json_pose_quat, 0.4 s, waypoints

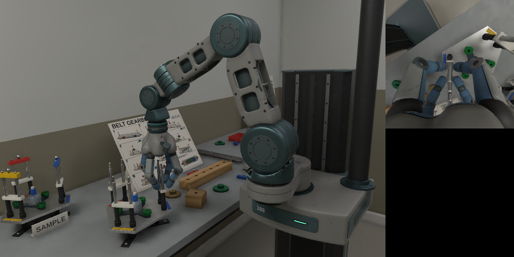R 281 -297 140, 0 0 -100, 28 -96 0, 31, tips 0 -26 156, 24 0 156, 0 24 156, -24 0 156. Base. Camera 850 355 492, -72 -65 -22, -66 75 -4
{"arm": {"position": [0.281, -0.297, 0.140], "rotation": [0.002, 0.990, 0.139, -0.001], "gripper": 0.031, "thumb": [0.000, -0.026, 0.156], "index": [0.024, 0.000, 0.156], "middle": [0.000, 0.024, 0.156], "ring": [-0.024, 0.000, 0.156]}, "base": [0.000, 0.000, 0.000]}

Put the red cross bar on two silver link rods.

{"arm": {"position": [0.274, -0.300, 0.214], "rotation": [0.001, 0.992, 0.126, -0.002], "gripper": 0.043, "thumb": [0.000, -0.030, 0.158], "index": [0.032, 0.000, 0.158], "middle": [0.000, 0.032, 0.158], "ring": [-0.031, 0.000, 0.157]}}
